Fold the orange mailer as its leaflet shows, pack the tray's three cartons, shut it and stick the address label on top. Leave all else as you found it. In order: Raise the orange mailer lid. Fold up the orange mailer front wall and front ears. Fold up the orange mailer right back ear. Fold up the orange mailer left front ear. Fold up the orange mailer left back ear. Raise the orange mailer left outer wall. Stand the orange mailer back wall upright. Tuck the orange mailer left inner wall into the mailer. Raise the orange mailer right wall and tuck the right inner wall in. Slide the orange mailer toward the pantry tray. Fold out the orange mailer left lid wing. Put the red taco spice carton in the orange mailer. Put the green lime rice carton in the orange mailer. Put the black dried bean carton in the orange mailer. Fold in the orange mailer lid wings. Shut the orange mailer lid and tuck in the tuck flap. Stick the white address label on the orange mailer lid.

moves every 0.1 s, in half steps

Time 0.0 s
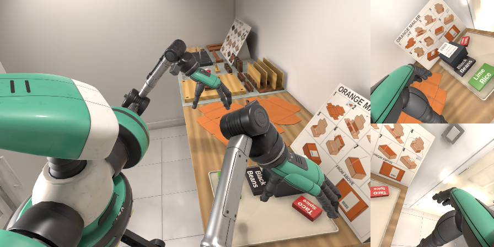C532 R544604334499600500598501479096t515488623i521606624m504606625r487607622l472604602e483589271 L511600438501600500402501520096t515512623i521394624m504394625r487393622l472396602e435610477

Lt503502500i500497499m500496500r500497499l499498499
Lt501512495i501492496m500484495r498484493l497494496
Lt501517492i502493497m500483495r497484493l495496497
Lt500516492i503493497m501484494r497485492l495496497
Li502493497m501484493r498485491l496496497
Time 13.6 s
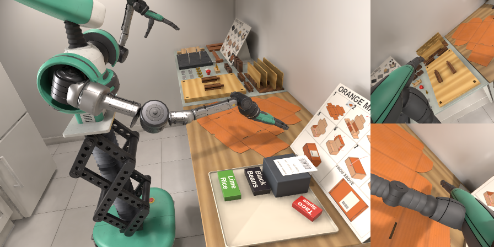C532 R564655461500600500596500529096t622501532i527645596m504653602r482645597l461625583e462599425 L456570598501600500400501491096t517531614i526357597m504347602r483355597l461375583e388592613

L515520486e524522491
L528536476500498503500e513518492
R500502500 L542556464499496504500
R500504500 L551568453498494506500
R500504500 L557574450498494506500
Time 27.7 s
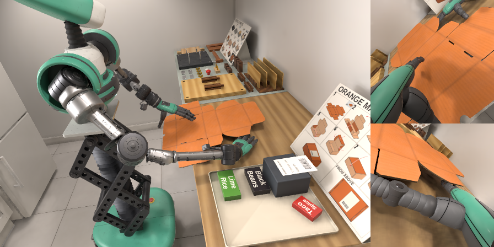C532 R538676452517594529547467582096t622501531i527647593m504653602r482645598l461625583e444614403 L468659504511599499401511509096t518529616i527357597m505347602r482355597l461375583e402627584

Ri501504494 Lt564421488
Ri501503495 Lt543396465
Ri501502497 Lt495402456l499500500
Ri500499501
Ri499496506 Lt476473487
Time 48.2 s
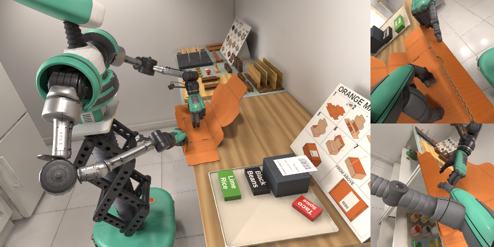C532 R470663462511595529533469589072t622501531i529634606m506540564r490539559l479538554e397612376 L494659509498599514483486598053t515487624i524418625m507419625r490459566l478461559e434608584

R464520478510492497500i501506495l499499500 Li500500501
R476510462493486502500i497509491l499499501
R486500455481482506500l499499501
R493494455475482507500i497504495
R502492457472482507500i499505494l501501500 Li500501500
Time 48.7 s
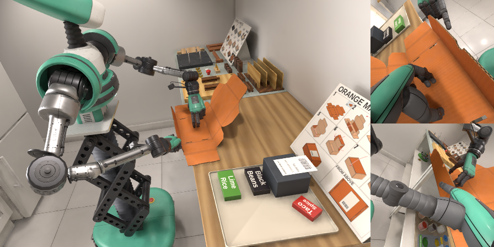C532 R465664452506598520522479595075t622501531i527642599m506540564r490538558l477537555e394604371 L494659508498599514483486598053t515487624i524418626m507419625r490459566l478461559e434608584

R508492459472480507500
R518496461474480505500l502501499
R526498462475480504500
R529496464474480501500
R530496465474480501500i500499500 Li500502500
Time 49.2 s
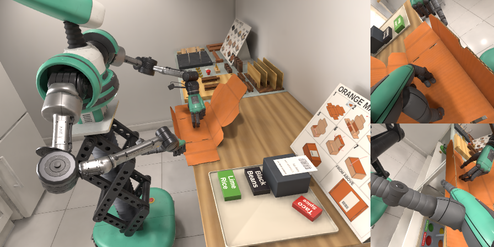C532 R469663441501600498504502600077t622501531i527646594m506540564r490538558l479538554e404601369 L494659508498599514483486598053t515487624i524418625m507419625r490459566l478461559e434608584

R530496465474480501500
R529498467476482502500 Li500502501
R523498472480484500500i501503496
R523496482484488501500 Li500503501
R532490491
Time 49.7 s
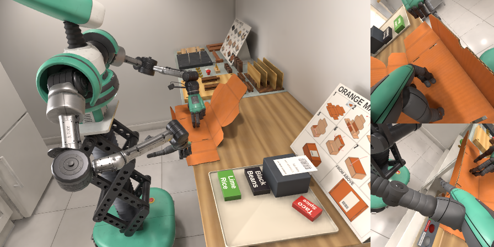C532 R476662433502598481491519598077t622501531i527645595m506540564r490538558l479538554e412603372 L494659508498599514483486598053t515487624i524419625m507419625r490459566l478461559e434608584

R543480499i500501498
R551476508
R554478517i500502497
R552482531i499505494
R545482543i498505494
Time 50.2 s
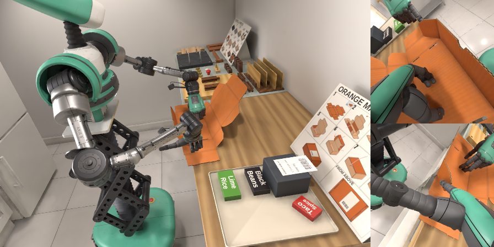C532 R488658436502598480491520598077t622501531i528645595m506540564r490538558l479538554e422608379 L494659508498599514483486598053t515487624i524419625m507419625r490459566l478461559e434608584

R531484555i496504494 Li500503500
R518488560i496504494
R504494562i497504494
R491498560i499504494
R481502550i503504494
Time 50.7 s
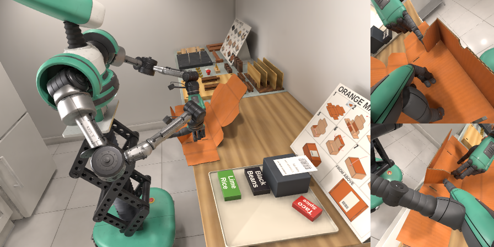C532 R491655449502598480491520598079t622501531i524649590m506540564r490538558l479538554e430613387 L494659508498599514483486598053t515487624i524419625m507419625r490459566l478461559e434608584

R476504539i506502497 Li499504501
R477506528i508499501
R483506520i508496505
R492504511i504493509
Ri499491512 L497520510
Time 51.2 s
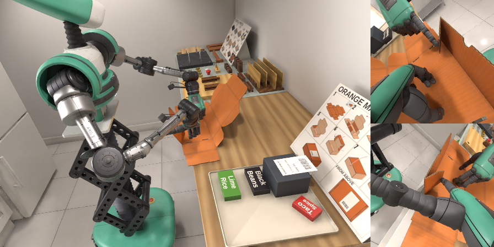C532 R486656456502598480491520598077t622501531i533646594m506540564r490538558l479538554e429615388 L493659508498599514484486598053t515487624i523419626m507419625r490459566l478461559e434608584

Ri493489512 Li500504500
Ri489490510
Ri488497502
Ri491504495
Ri497510489
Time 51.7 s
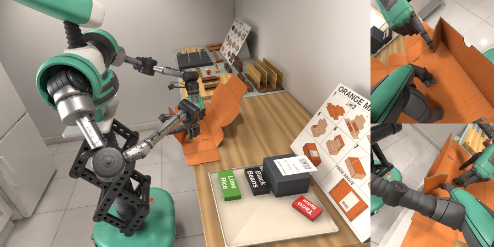C532 R486656456502598481491520598073t622501531i518637603m506540564r490538558l479538554e429615388 L493659508498599514484486598052t515487624i523420625m507419625r490459566l478461559e434608584

Ri507511488
Ri513510487
R511502505i513508489
R532506511i513502496 Li500504500
R559512514504498501500i509495506
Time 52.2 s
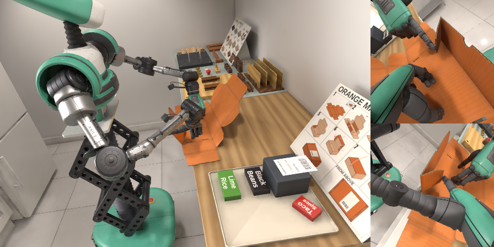C532 R488657457502598480491520598080t622501531i532651586m506540564r490538558l479538554e431615390 L493659508498599514483486598053t515487624i523419625m507419625r490459566l478461559e434608584

R583514509507498500500i502490514
R587516487509500502500i493490513
R573514447510500500500i491495507 Li501505501
R557512415513500499500i493500500
R551510401513500499500i497503497
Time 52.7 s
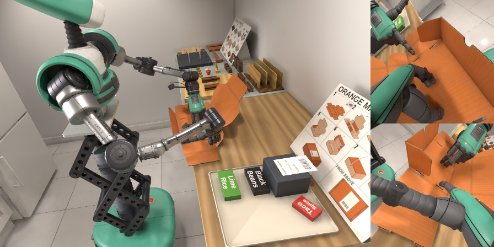C532 R507661446501599490490510599075t622501531i527641599m506540564r490538558l479538554e438614395 L494659508498599514483486598053t515487624i524419626m507419625r490459566l478461559e434608584

R551510401512500501500 Li500505500
R555510404509500502500i500501498
R566512424507500500500
R581512458
R585514493502500501500
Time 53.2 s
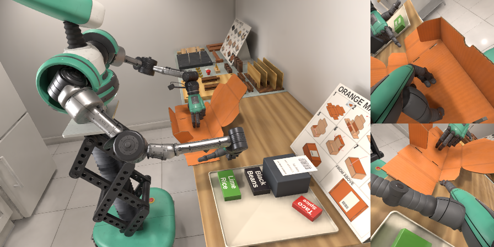C532 R524664427500600498490502600076t622501531i527643597m506540564r490538558l479538554e446608399 L494659508498599514483486598052t515487624i524420625m507419625r490459566l478461559e434608584

R568514535
R543514564498500499500
R516514569 Li499504500
R494508552
R472494524
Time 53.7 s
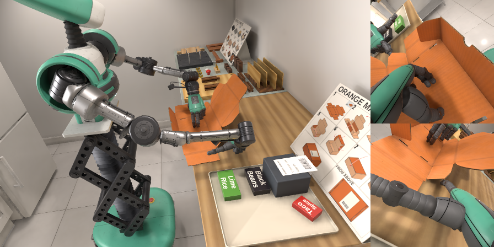C532 R531667439500600498490503600076t622501531i527643597m506540564r490538558l479538554e456604412 L494659508498599514483486598053t515487624i524419625m507419625r490459566l478461559e434608584

R456480502
R443472500500502500500
R435470512499506502500i500499502
R434472526497514500500i500497504
R441476533496522499500i501497505
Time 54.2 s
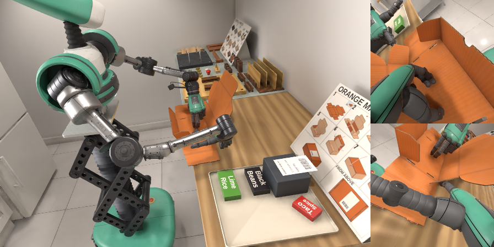C532 R516660441501600496496504600075t622501531i526641599m506540564r490538558l479538554e442612398 L493659508498599514484486598052t515487624i523420625m507419625r490459566l478461559e434608584

R452482535494526501500i502499501
R462486532493526502500i504504496
R468488531493526502500i505508490
R470490530494526501500i504508490
R474492528494526501500i502504494
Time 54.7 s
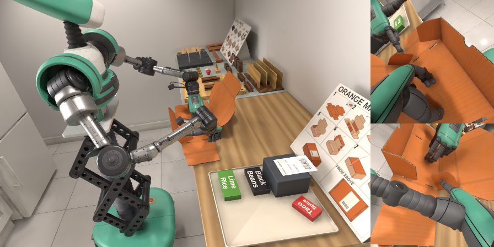C532 R505656450498599490521510597077t622501531i529644596m506540564r490538558l479538554e432615392 L493659508498599514484486598052t515487624i523420625m507419625r490459566l478461559e434608584

R480496527495528504500i499504494 Li500505501
R480498527495528504500i496505494
R482498529493526502500i494505494
R482496529493526502500i494504493
R486496529495528504500i497504494
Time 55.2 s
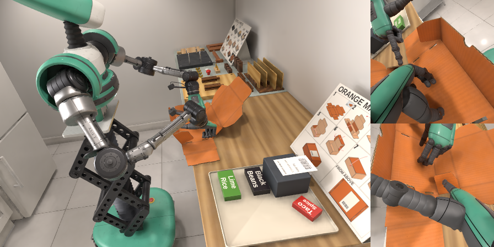C532 R500655456493599486544516589078t622501531i523647592m506540564r490538558l479538554e430617392 L493659508498599514483486598052t515487624i524420626m507419625r490459566l478461559e434608584

R491502533495528504500i502504494
R497506535495526504500i508504494
R500506534495524504500i512501497
R500506530495520504500i512498502 Li501504500
R499506524496516502500i508496505
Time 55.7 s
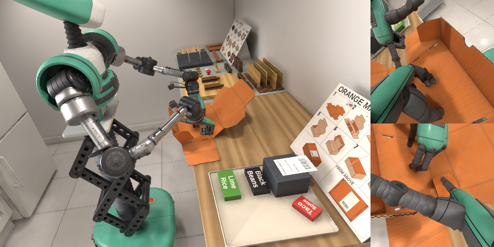C532 R498657464487598484561520577079t622501531i535649589m506540564r490538558l479538554e431620397 L494659508498599514483486598052t515487624i524420626m507419625r490459566l478461559e434608584

R501504516496510502500i501496505
R500502510497506500500i491496506 Li500504500
Ri487495507
Ri487492509
Ri487490509 Li500504500
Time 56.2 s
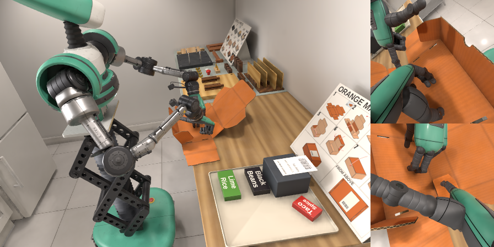C532 R498657465486598484564521574075t622501531i523641600m506540564r490538558l479538554e432621398 L494659508498599514483486598052t515487624i524420625m507419625r490459566l478461559e434608584

Ri491492507
Ri498499501
R497498500499498502500i508506496
R482494497498496503500i513510490
R463488493494494505500i513510488
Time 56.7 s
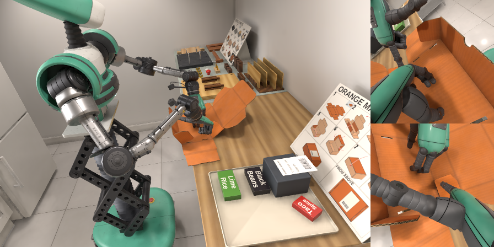C532 R496656465486597482562523575076t622501531i527643598m506540564r490538558l479538554e431621398 L494659508498599514483486598052t515487624i524420625m507419625r490459566l478461559e434608584

R444482489491492506500i513503494
R441468489491490506500i510503494 L496512509
R455440494496484505500i502504494 L495490511
R478420503502478501500i494504496 L496462509i500504500
R502422524507472498500i491502498 L499422502i500501500
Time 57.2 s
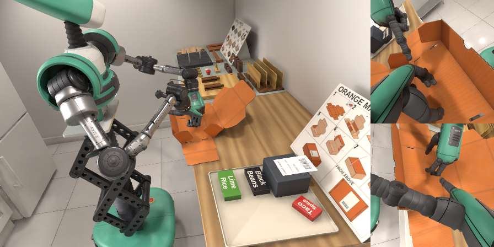C532 R485645463486596477553527581078t622501531i534647592m506540564r490538558l479538554e430618393 L493656510497599516484483597051t515487624i524423625m507419625r490459566l478461559e434607585

R518438540511468495500i493499502 L496400502i500497500
R525458553512466497500i496497504 L492394511
R529472558514468495500i498497504 L483406530502500501500i500497500
R528482560514470495500 L466432550
R524484555512474497500 L453470577503500502500
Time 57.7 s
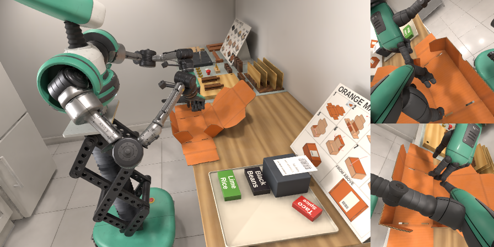C532 R492634477496599486527515595076t622501531i526643598m506540564r490538558l479538554e440616402 L488632517498598518483482597052t515487624i524420625m507420625r490459566l478461559e434599591

R518488543510478497500 L447498593m500498501e434474570
R513490529507484498500 L447510595503500502500
R507494515 L447514595503502502500
L447514595m500501500
L447516595504500501500
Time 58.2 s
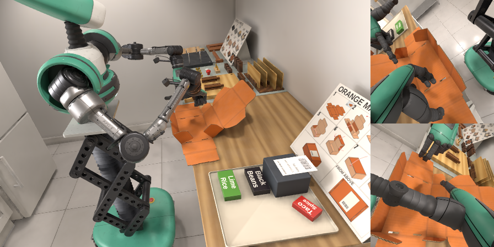C532 R495633482498599489518511598076t622501531i526643597m506540564r490538558l479538554e445616407 L475635542497598520484480597052t515487624i524420625m506419626r490459566l478461559e415592608

L450516592
R500500500 L452514586503500502500
L459512576503500502500
L468510561
L478506543
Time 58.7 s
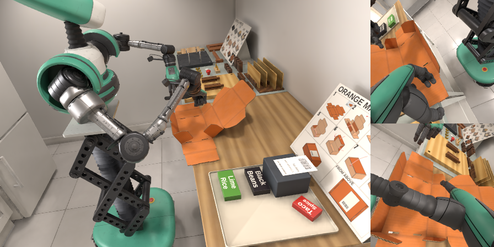C532 R495633482498599489518511598076t622501531i526643597m506540564r490538558l479538554e445616407 L465638560497597523484477596052t515487624i524420625m506420626r490459566l478461559e396578616

L488502523
hold
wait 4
R498500499
hold
hold
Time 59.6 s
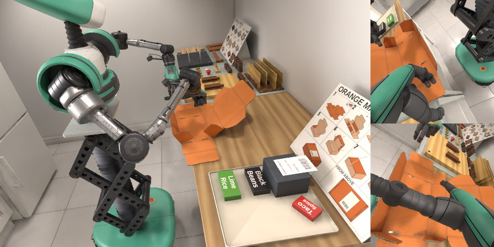C532 R495633482498599489518511598076t622501531i526643597m506540564r490538558l479538554e444616407 L464638563496597523484477596052t515487624i524420625m506420626r490459566l478461559e394575617

hold
Lt508495501i500494500m500498500
Lt535478497i501480498m500488501r500503508l501500503
L498500499t552455483i502459489m499463499r497485541l499498519
Lt545436465i502451479m498445488r493438553l491470543
Lt511430454i501461478m498443476r493403528l482428531
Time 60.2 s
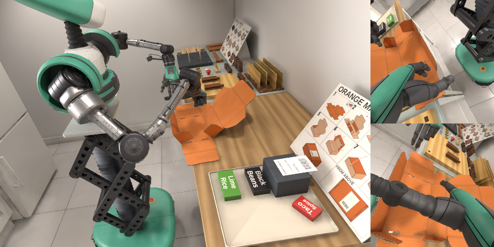C532 R495633482498599489518511598076t622501531i526643597m506540564r490538558l479538554e444616407 L464638563496597523484477596047t573436602i526373612m505374621r485428618l476450593e394575617

Lt488448463i500480486m499463477r495409491l483423509
Lt486474481i500491492l487448488
Lt491492494i501494494m500494495l498482488
Lt503501500i500497496m500503504r501503503l501497498
Lt527516495i500498497m499514512r503513512l506503504
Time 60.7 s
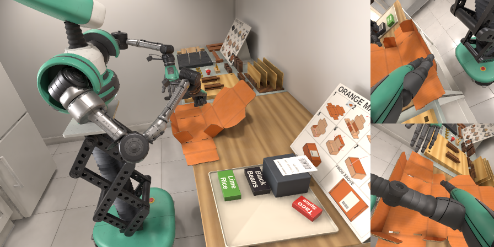C532 R495633482498599489518511598076t622501531i526643597m506540564r490538558l479538554e444616407 L464638563496597523484477596030t559398575i527357598m505347603r483357600l461382590e394575617

Lt532520494m499514513l502504504
Lt531522492m499515511r502514510l498512509
Lt527527490m499516510r499515509l493513509
Lt524529489m498516509r496516509l494514508
Lt521531487m498517508r495516507l495514506
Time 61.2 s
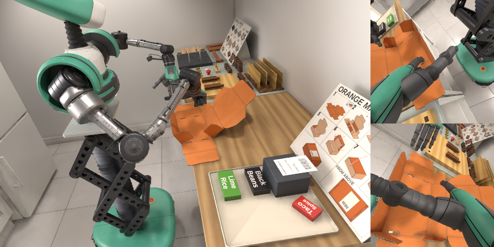C532 R495633482498599489518511598076t622501531i526643597m506540564r490538558l479538554e444616407 L464638563496597523484477596052t604432563i526357597m503373622r484381618l458396602e394575617

Lt517534485m500517506r497517506l497515506
Lt512533485m502517505r500517505l499514504
Lt507532485m502517504r501517504l502514504
Lt503531484m501517503r502517502l504513503
Lt500528485m500518502r502517501l504513502
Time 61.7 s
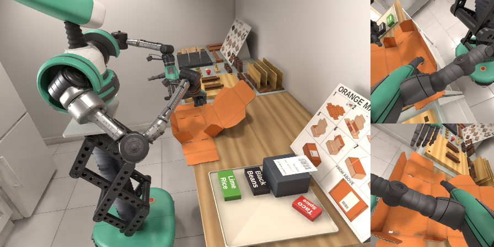C532 R495633482498599489518511598076t622501531i526643597m506540564r490538558l479538554e444616407 L464638563496597523484477596090t623485539i526357597m504402631r482410625l458421610e394575617

Lt499519490m500517501r503517500l504513501
Lm500517499r502516499l504513500
Rt499497508i500497503m500500501 Lm501517498r502516498l505513499
Rt487488538i499488513m500499517r500500501 Lm501517497r502516497l505513498
Rt464482563i498477520m500516546r500501503l500500501 Lm501516496r502515496l505513497
